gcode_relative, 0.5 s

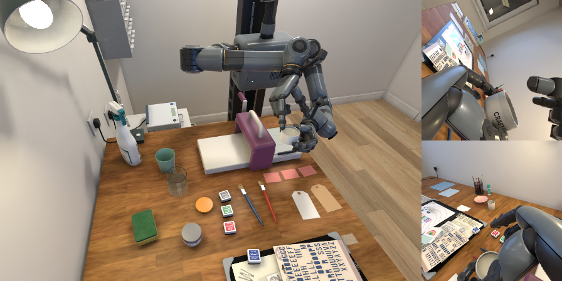R 623 -149 1031, 59 19 -78, 32 -95 1, 70, tips 16 -12 122, 29 105 124, 6 44 75, -13 40 66. L 629 -144 958, 11 -97 20, -98 -8 15, 33, tips 16 -11 123, 26 -76 125, 6 -45 64, -14 -43 57. Camera 1111 -514 1446, -73 16 -67, 22 98 0

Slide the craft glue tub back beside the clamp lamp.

T1 G91 G1 X-1.5 Y-1.1 Z-12.4 A1.9 B1.0 C0.0 S49.1
T1 M100 (thumb) 0.3 14.7 1.7
T1 M100 (index) -1.3 -12.5 1.2
T2 G91 G1 X0.0 Y-0.1 Z0.0 A0.0 B0.0 C0.0 S17.4
T2 M100 (thumb) 1.0 -0.2 0.4
T2 M100 (index) 0.0 -0.9 1.4
